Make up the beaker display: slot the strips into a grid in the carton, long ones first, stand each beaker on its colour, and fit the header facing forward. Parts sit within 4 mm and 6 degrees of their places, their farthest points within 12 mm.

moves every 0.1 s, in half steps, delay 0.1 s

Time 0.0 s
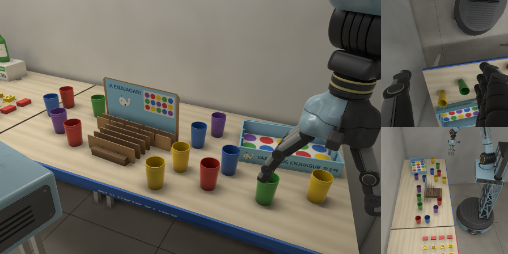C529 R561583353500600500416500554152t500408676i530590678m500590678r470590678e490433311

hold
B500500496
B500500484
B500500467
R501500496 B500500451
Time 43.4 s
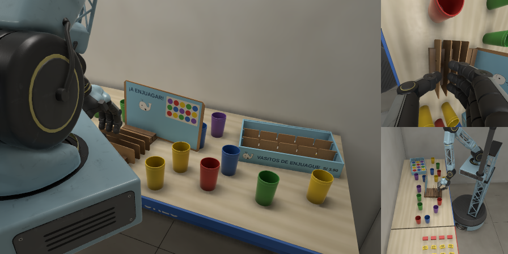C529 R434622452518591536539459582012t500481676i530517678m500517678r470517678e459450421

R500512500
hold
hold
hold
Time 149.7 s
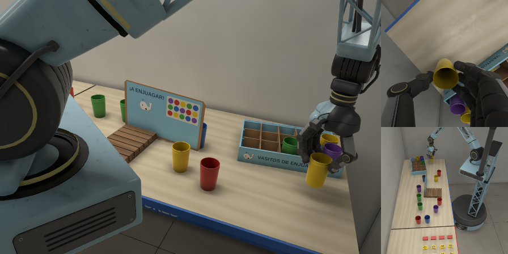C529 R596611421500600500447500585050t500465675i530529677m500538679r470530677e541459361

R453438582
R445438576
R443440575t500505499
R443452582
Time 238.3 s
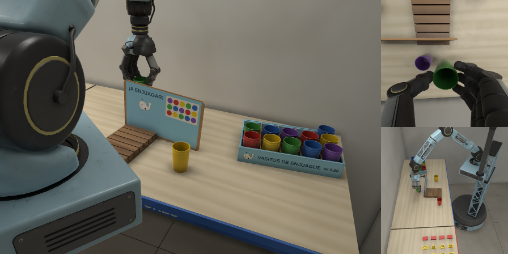C529 R458598517500600501412500548050t500465675i530530677m500538678r470531677e471458426

R611480481500510500500e542486476
R611486481500510500500
R612490479500510500500
R612490479499510498500
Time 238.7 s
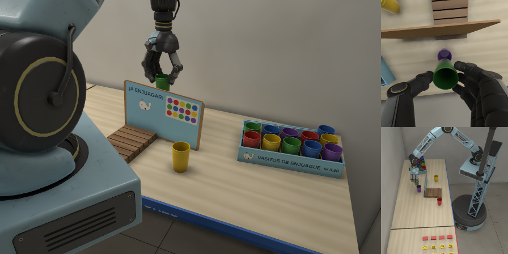C529 R480593513500600501416500554050t500465675i530530677m500538678r470531677e480455420

R612492479499510498500
R613496480500510500500
R613500480500510500500
R612500479500510500500
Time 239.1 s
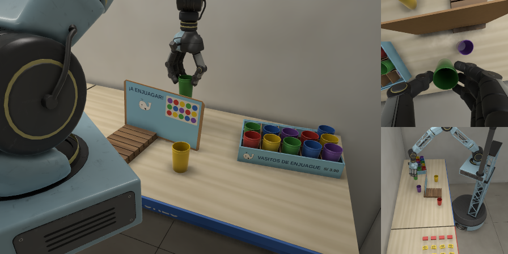C529 R505592509500600500420500560050t500465675i530530677m500538678r470531677e492455415

R610502480500510500500
R610504480500510500500
R613506480500512500500
R612506479500510500500
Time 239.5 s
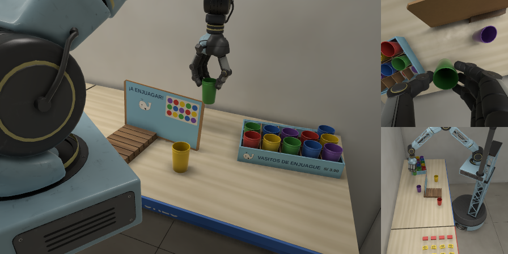C529 R527593505500600500425500566050t500465675i530530677m500538678r470531677e502459412

R612508479502510499500
R612508479500510497500
R612506476499510498500
R612504476500510500500
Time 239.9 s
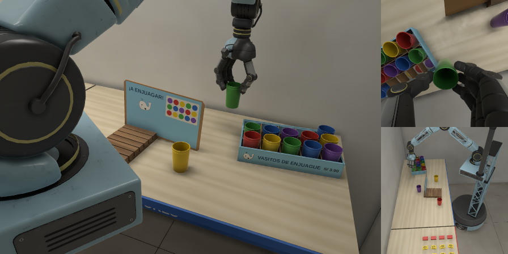C529 R547594501500600500429500570050t500465675i530530677m500538678r470531677e510463411

R612502476502510499500
R611500474502510499500
R608498474500510500500
R609498473500510500500
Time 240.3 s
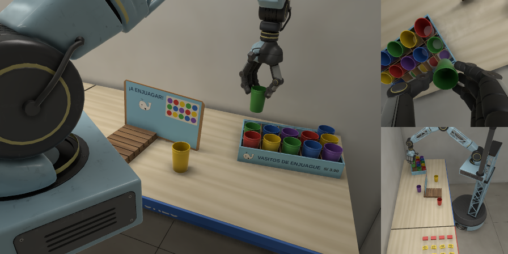C529 R572594496500600500435500576050t500465675i530530677m500538678r470531677e522471407

R610498470500510500500
R610496467500510497500
R608496468500510497500
R607498470502510499500
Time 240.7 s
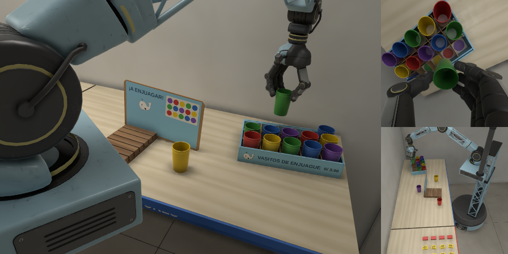C529 R591594491500600500439500580050t500465675i530530677m500538678r470531677e529478405

R598506471500510500500
R579514477500510500500
R548522486
R523520494
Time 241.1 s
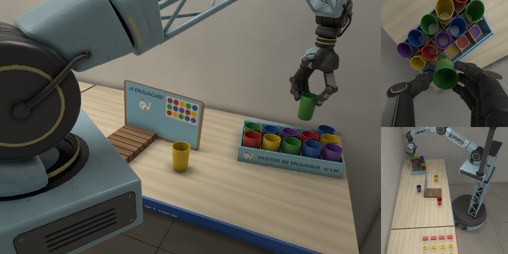C529 R612595485500600500446500584050t500465675i530530677m500538678r470531677e538491404

R507510496500502497500
hold
hold
hold
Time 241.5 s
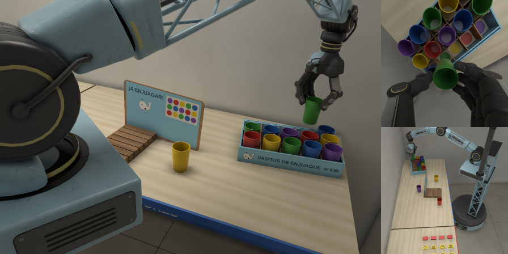C529 R614597484501600500447500585050t500465675i530530677m500538678r470531677e538492404

R502516499501498502500
R502534499504498505500
R502556499
R500568500
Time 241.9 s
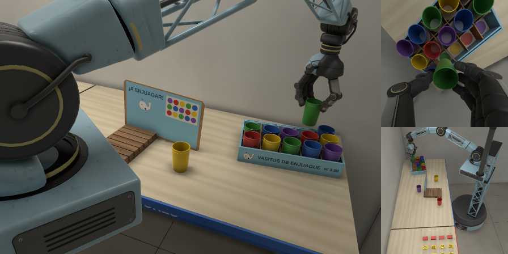C529 R614602484499600501446498584050t500465675i530530677m500538678r470531677e540496403

R497574500502500499500
R499576498
R502564499
R500554500
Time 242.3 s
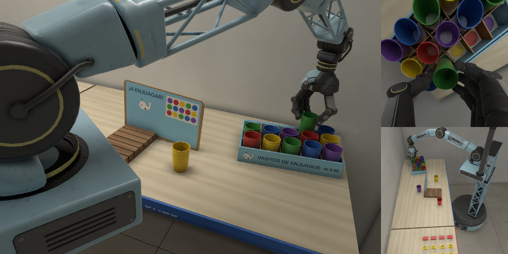C529 R614617484499600502446498584050t500465675i530530677m500538678r470531677e542504405

R498536501
R499526498
R502512499
hold
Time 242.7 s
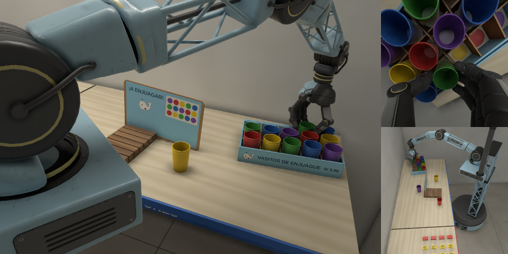C529 R614624484499600502446498584050t500465675i530530677m500538678r470531677e542507405

hold
R500500500t500504499m500492498
Rt500501500m500497500
Rt500499500m500501500
Ri500501500r500501500
R500502500t500499500i500502500m500501500r500502500
Rt500499500m500501500
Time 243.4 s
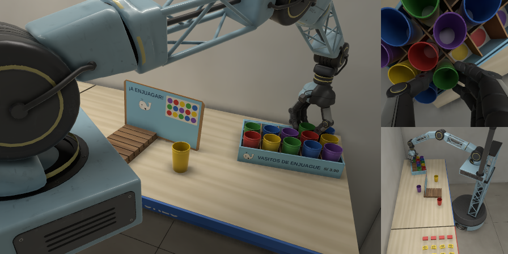C529 R614624484499600502446498584053t500463676i530530677m500540678r470531677e542507405

Rt500497500i500504500m500503500r500504500
Rt500494500i500508501m500505500r500507501
Rm500503500r500507501
Ri500506501m500501500r500505501
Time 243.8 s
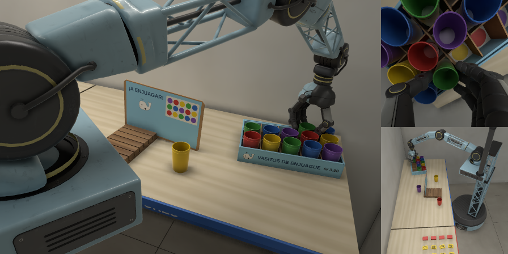C529 R614624484499600502446498584060t500460675i530536677m500543678r470537677e542507405

R498492501m500498499
R498476501r500502500
R494456502m500498500
R489442499r500501500
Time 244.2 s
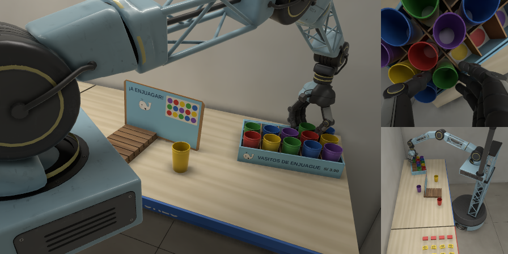C529 R614622484499600502446498584061t500458675i530540678m500542678r470540678e542504405

R473442489t500498500i500502500m500500501r500501500
R452448472
R429458457i500502500m500501500r500502500
R411466448
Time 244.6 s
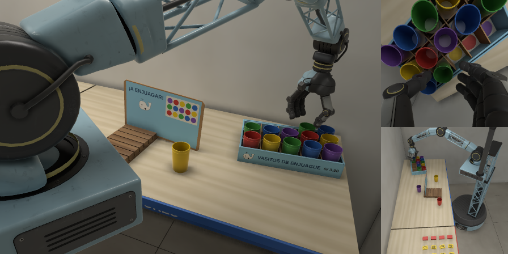C529 R609612482500600502446498584062t500456675i530542678m500542679r470541678e539493402

R402476443498500501500t500498500m500501499r500502500
R399484440i500501500
R399488440i500502500m500502500
R399492440r500501500
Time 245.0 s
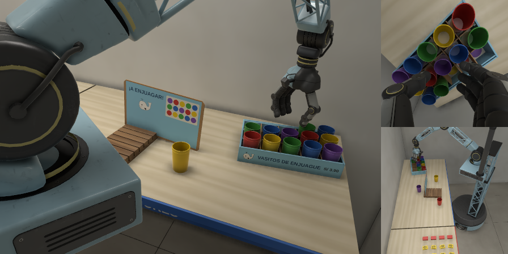C529 R588607469500600502446498584064t500455675i530543678m500543678r470543678e529466394

R398496439t500498500r500502500
R398500439i500501500
R399504440498500501500i500501500m500501500
R401508439
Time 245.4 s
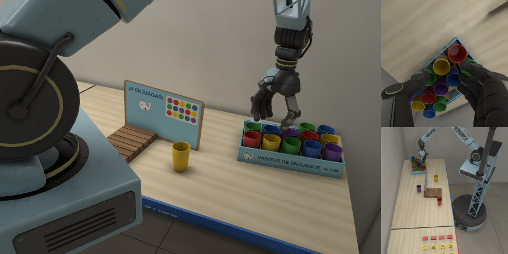C529 R570606459500600502446498584067t500454675i530544678m500544678r470544678e523455390

R399512440t500498500i500502500m500502500r500501500
R399512443
R397512447497500500500i500502500m500502500r500502500
R394512455
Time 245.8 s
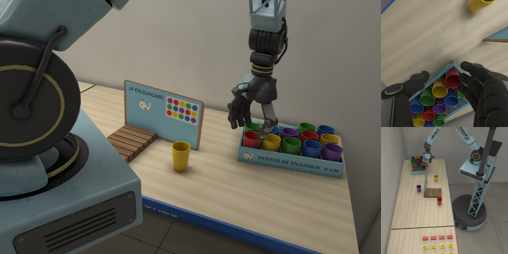C529 R547608445500600502446498584070t500452675i530546678m500545678r470545678e511444387

R388512465t500498500i500502500m500502500r500502500e443472516
R386510474i500501500m500501500e441476520
R385508486i500502500m500502500r500502500e439480527
R383506500498500501500i500501500m500501500
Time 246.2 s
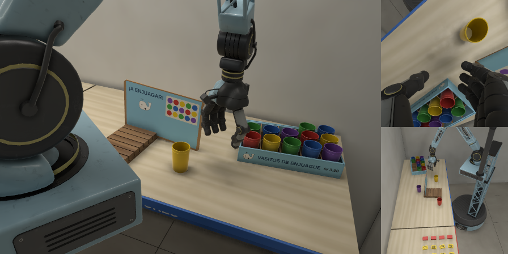C529 R525611439501600501446499584073t500451675i530547678m500547678r470547678e499438390

R387508510t500499500i500501500m500501500
R395514516i500501500m500501500
R412520515
R445528509
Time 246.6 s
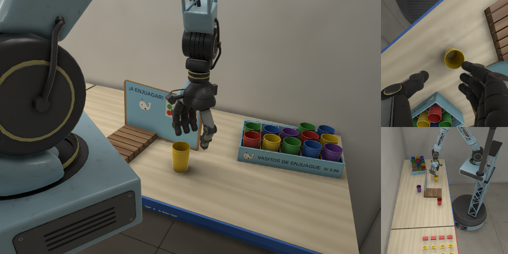C529 R503613441501600501446500584074t500450675i530548678m500548678r470548678e487438398

R475528505
R493518501
hold
R500498500500500500500
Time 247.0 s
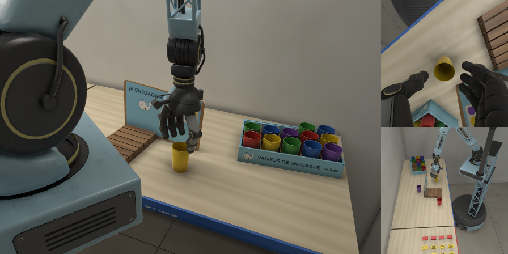C529 R498617441500600500446500584075t500450675i530548678m500548678r470548678e486440402

hold
Rt500500501i500499500m500499500r500499500
R500508500
R500518497t500501500
